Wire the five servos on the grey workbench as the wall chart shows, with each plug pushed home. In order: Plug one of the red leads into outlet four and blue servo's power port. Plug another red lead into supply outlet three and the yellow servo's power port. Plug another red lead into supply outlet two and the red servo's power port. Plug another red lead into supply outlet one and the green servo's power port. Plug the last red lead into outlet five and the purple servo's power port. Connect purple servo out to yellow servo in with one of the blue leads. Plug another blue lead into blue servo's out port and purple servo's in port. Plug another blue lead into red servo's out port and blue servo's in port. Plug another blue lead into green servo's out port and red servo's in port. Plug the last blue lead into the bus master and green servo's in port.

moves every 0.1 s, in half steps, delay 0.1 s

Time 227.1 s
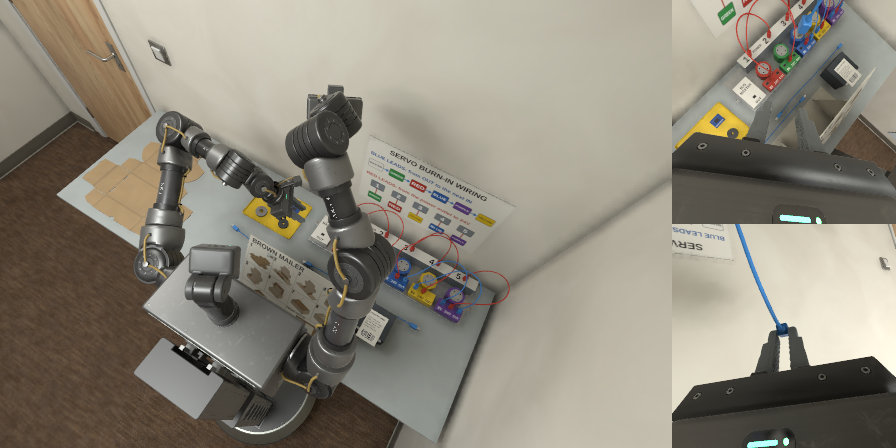C561 R510651415500557582400499501014e524653315 L492757399557582500500500400034e403705433

hold
hold
hold
hold
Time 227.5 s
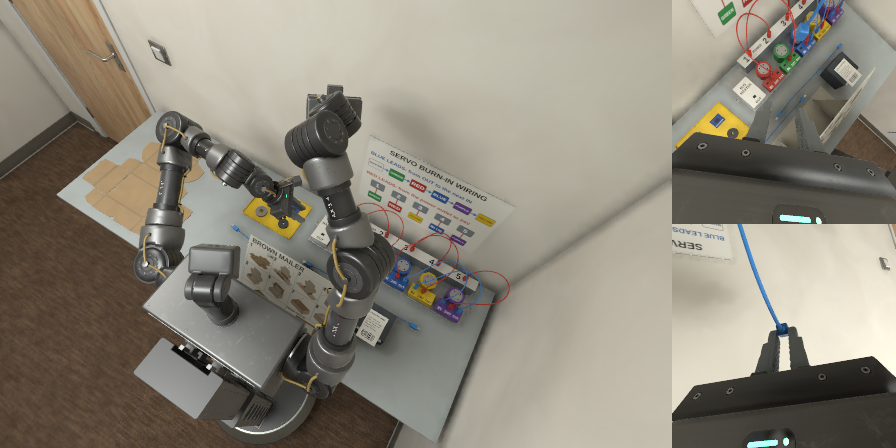C561 R510651415500557582400500501014e524653315 L492757399557582500500500400034e403705433

hold
hold
hold
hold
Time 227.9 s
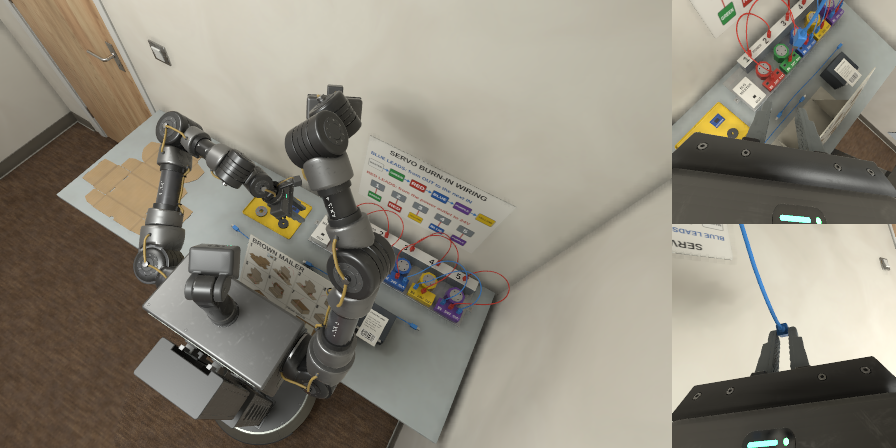C561 R510651415500557582400500501014e524653315 L492757399557582500500500400034e403705433

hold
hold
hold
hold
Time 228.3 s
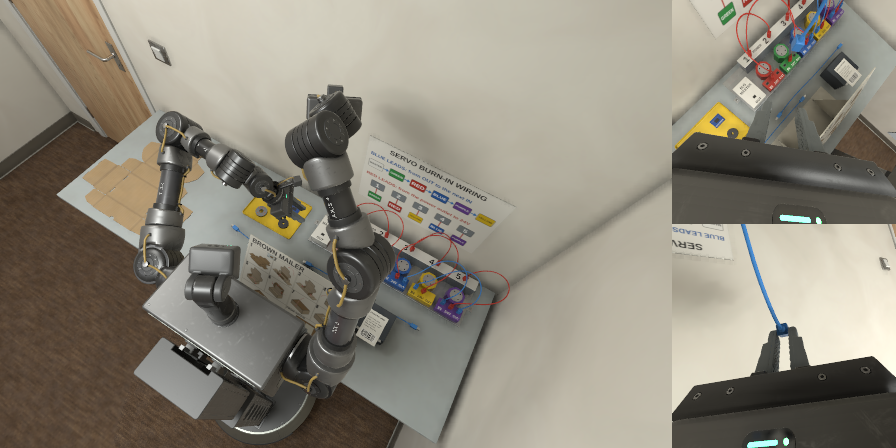C561 R510651415500557582400500501014e524653315 L492757399557582500500500400034e403705433

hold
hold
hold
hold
